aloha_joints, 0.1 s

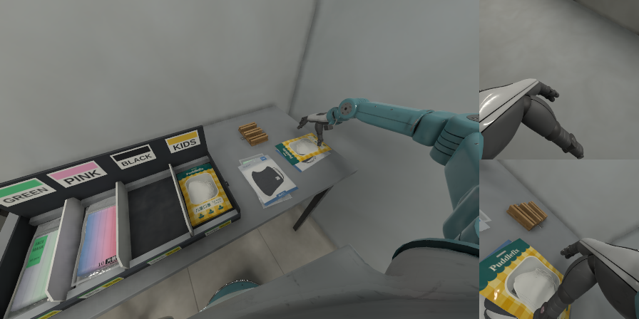R joints 78 68 -90 67 98 -34 -12, 562 -522 84, 4 0 -100, 100 9 4, 96, tips 15 -19 119, 21 112 122, 4 113 121. L joints 140 62 -24 134 69 -115 136, 207 298 752, 83 -50 24, -45 -86 -24, 96, tips 15 12 123, 21 -106 124, 4 -106 125. Torso joints 341. Base. Head -20 48. Camera 131 -27 555, 63 -23 -74, -34 -94 0
[2.442, 1.083, -0.410, 2.344, 1.201, -2.009, 2.371, 1.00, 0.015, 0.012, 0.123, 0.021, -0.106, 0.124, 0.004, -0.106, 0.125, 1.366, 1.191, -1.569, 1.162, 1.711, -0.592, -0.202, 1.00, 0.015, -0.019, 0.119, 0.021, 0.112, 0.122, 0.004, 0.113, 0.121, 0.341, 0.000, 0.000, 0.000, -0.349, 0.838]

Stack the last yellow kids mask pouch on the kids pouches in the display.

[2.441, 1.083, -0.411, 2.344, 1.201, -2.009, 2.371, 1.00, 0.015, 0.012, 0.123, 0.021, -0.106, 0.124, 0.004, -0.106, 0.125, 1.328, 1.172, -1.567, 1.142, 1.722, -0.557, -0.214, 1.00, 0.015, -0.019, 0.119, 0.021, 0.116, 0.119, 0.005, 0.114, 0.122, 0.341, 0.000, 0.000, 0.000, -0.347, 0.839]
